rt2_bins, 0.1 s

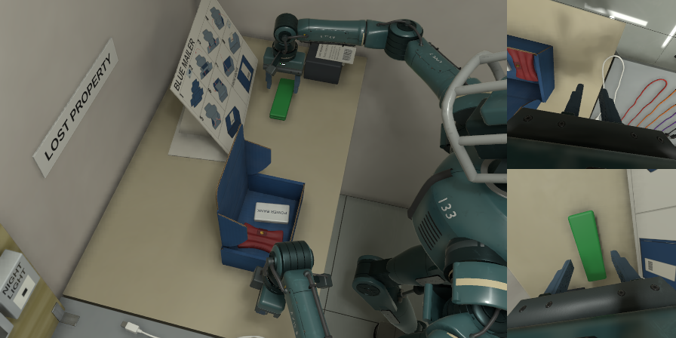R 529 -461 63, 0 0 -100, 100 2 0, 70. L 416 225 139, 21 0 -98, 0 100 0, 30. Base. Camera 332 637 1150, 15 -58 -80, -97 -25 0

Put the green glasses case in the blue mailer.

0 127 129 117 128 128 128 94 128 128 128 128 128 128 185 128 128 128
